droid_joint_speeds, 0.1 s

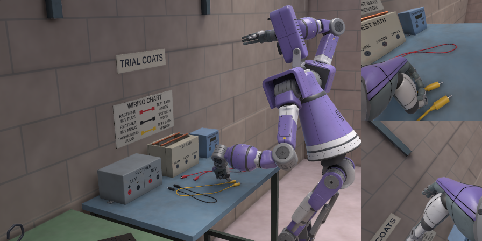R joints 35 142 46 135 -97 56 -1, 389 -89 681, 77 61 -16, 61 -79 -6, 96, tips 15 -12 123, 21 106 124, 4 106 125, -13 107 122. L joints 0 37 17 105 77 -74 -37, 309 299 17, -22 -27 -94, -81 58 2, 0, tips 18 -36 106, 19 -52 108, 6 -43 74, -10 -40 66. Torso joints 467. Base. Camera -605 1983 784, 56 -80 -23, -83 -56 -5

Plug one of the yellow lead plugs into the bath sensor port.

[0.01, -0.01, 0.00, 0.00, 0.00, 0.00, 0.00, 0.00, 0.000, 0.000, 0.000, 0.000, 0.000, 0.000, 0.000, 0.000, 0.000, 0.000, 0.000, 0.000, -0.02, -0.07, -0.06, -0.03, -0.08, 0.10, -0.06, 1.00, 0.000, -0.011, 0.002, 0.000, 0.000, 0.000, 0.000, 0.000, 0.000, 0.000, 0.000, 0.000, 0.000, 0.000, 0.000, 0.00]
